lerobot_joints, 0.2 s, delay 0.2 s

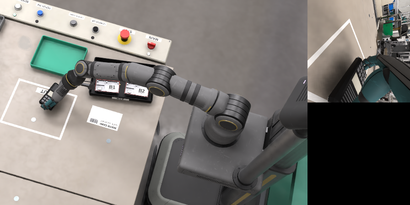R joints 6 78 1 43 59 36 -134, 717 20 42, 51 -16 -85, 29 96 0, 81, tips 12 -20 98, 18 96 100, 4 95 102. Torso joints 522. Camera 303 668 1708, 1 -41 -91, -96 -26 10
{"j1.pos": 6.1, "j2.pos": 78.4, "j3.pos": 0.7, "j4.pos": 43.5, "j5.pos": 59.3, "j6.pos": 35.8, "j7.pos": -133.7, "grip.pos": 100, "thumb_x.pos": 12.0, "thumb_y.pos": -19.8, "thumb_z.pos": 98.3, "index_x.pos": 18.4, "index_y.pos": 96.2, "index_z.pos": 100.2, "middle_x.pos": 3.6, "middle_y.pos": 95.0, "middle_z.pos": 102.5, "t1.pos": 522.2}

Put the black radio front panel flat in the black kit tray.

{"j1.pos": 16.8, "j2.pos": 56.7, "j3.pos": 11.9, "j4.pos": 79.3, "j5.pos": 73.6, "j6.pos": 18.8, "j7.pos": -152.0, "grip.pos": 100, "thumb_x.pos": 11.9, "thumb_y.pos": -4.7, "thumb_z.pos": 103.3, "index_x.pos": 17.2, "index_y.pos": 79.4, "index_z.pos": 105.2, "middle_x.pos": 3.6, "middle_y.pos": 85.9, "middle_z.pos": 104.3, "t1.pos": 521.7}
